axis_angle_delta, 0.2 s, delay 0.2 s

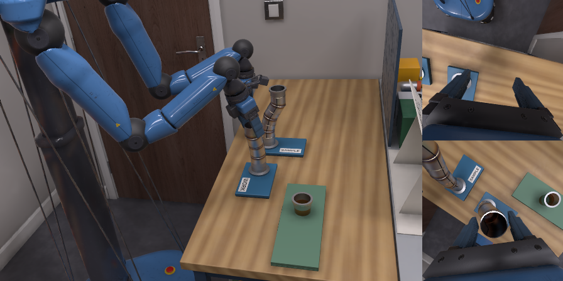R 527 42 203, 23 21 -95, 65 -76 -1, 66. L 457 350 121, 0 0 -100, 0 100 0, 94. Base. Camera 747 -1131 873, -25 83 -51, 97 22 -12

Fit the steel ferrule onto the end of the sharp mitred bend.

right position: -0.2 -0.2 0.6
left position: 0.0 0.0 0.0
base: 0.0 0.0 0.0
